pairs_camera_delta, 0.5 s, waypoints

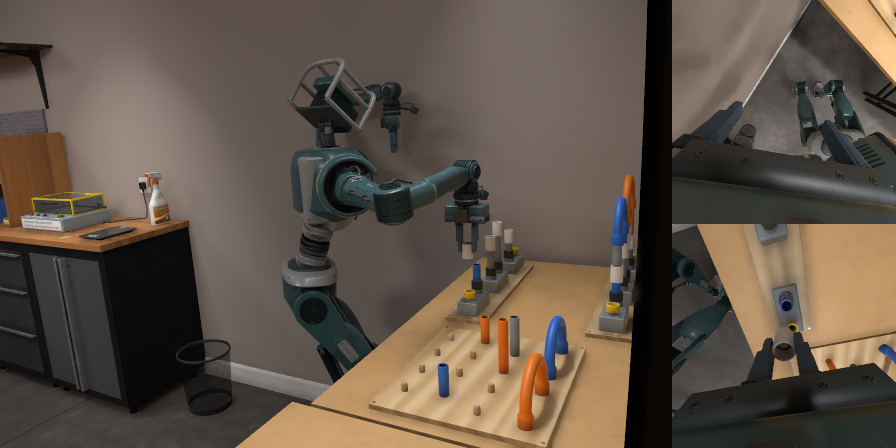R 359 64 1535, 7 98 20, 85 5 -52, 27. L 217 -283 2092, 8 98 20, -14 21 -97, 110. Base. Camera 585, -8 -98 -21

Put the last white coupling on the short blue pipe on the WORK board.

R: position x=+5 y=+5 z=+6 rotation rx=+0.1 ry=+0.1 rz=-0.2 grip=-27 | L: position x=-1 y=+0 z=+0 | base forward=+0 left=+0 turn_left=+0.0
